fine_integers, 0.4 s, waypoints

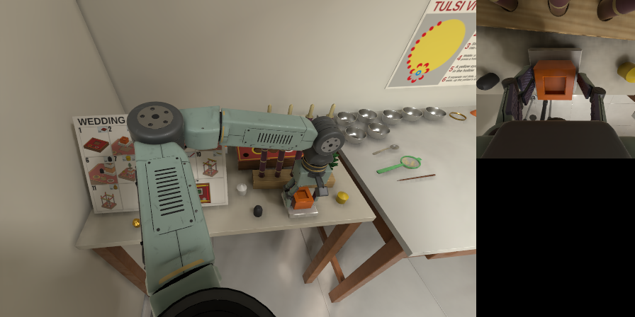R 555 -306 802, 0 1 -100, -15 -99 -1, 78. Base. Head -14 44. Camera 235 -20 1345, 69 -18 -70, -25 -97 0
55537,-30628,80196,-31250,2352,51,7845,0,0,0,-2489,7716

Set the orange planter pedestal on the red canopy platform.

55564,-30575,80217,-31254,2357,32,4741,1,0,0,-2489,7717
